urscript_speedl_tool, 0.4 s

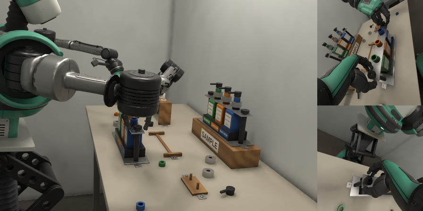R -50 356 1005, 0 100 1, -100 0 8, 39, tips 15 20 125, 24 74 126, 6 73 125, -10 41 65, -22 39 59. L -127 356 1269, -1 100 1, -81 -1 59, 38, tips 15 -20 124, 24 -73 125, 6 -73 125, -10 -40 65, -21 -39 59. Base. Camera 1293, 2 27 96, 100 -6 0

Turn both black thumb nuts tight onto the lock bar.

speedl(in_tool([0.002, 0.000, -0.001, 0.00, 0.00, -1.25]), a=5) # right
rq_move(194) # right
set_thumb([0.000, 0.017, 0.000]) # right
set_index([0.000, -0.028, 0.000]) # right
set_middle([0.000, -0.025, 0.000]) # right
set_ring([0.000, -0.003, 0.002]) # right
set_little([0.000, 0.000, 0.000]) # right
speedl(in_tool([0.000, -0.001, -0.002, 0.00, -0.01, -1.40]), a=5) # left
rq_move(198) # left
set_thumb([0.001, -0.027, 0.001]) # left
set_index([0.000, 0.024, 0.000]) # left
set_middle([0.000, 0.023, 0.000]) # left
set_ring([0.000, -0.001, 0.002]) # left
set_little([0.000, 0.000, 0.000]) # left
set_base([0.000, 0.000, 0.000])
